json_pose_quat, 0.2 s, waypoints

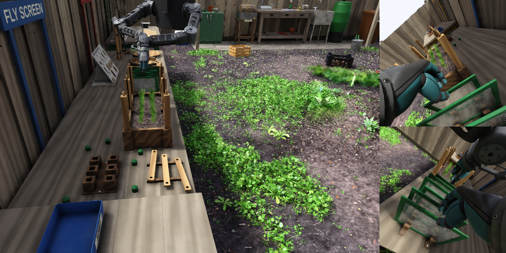R 536 104 927, 5 3 -100, 76 65 6, 16, tips 16 31 125, 24 63 125, 6 61 125, -10 40 66. L 701 241 931, 7 7 -100, -76 -64 -10, 18, tips 15 -30 124, 24 -65 125, 6 -61 125, -10 -40 66. Base. Camera 2063 1474 1481, -75 -47 -47, -54 84 2
{"right": {"position": [0.536, 0.104, 0.927], "rotation": [0.016, 0.419, 0.908, 0.023], "gripper": 0.016, "thumb": [0.016, 0.031, 0.125], "index": [0.024, 0.063, 0.125], "middle": [0.006, 0.061, 0.125], "ring": [-0.010, 0.040, 0.066]}, "left": {"position": [0.701, 0.241, 0.931], "rotation": [0.046, -0.906, 0.419, -0.020], "gripper": 0.018, "thumb": [0.015, -0.030, 0.124], "index": [0.024, -0.065, 0.125], "middle": [0.006, -0.061, 0.125], "ring": [-0.010, -0.040, 0.066]}, "base": [0.000, 0.000, 0.000]}

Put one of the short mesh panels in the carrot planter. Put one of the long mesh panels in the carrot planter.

{"right": {"position": [0.536, 0.104, 0.906], "rotation": [0.016, 0.419, 0.908, 0.024], "gripper": 0.008, "thumb": [0.015, 0.036, 0.125], "index": [0.024, 0.059, 0.125], "middle": [0.006, 0.056, 0.125]}, "left": {"position": [0.702, 0.241, 0.906], "rotation": [0.046, -0.906, 0.419, -0.021], "gripper": 0.011, "thumb": [0.015, -0.034, 0.124], "index": [0.024, -0.062, 0.125], "middle": [0.006, -0.056, 0.125]}}
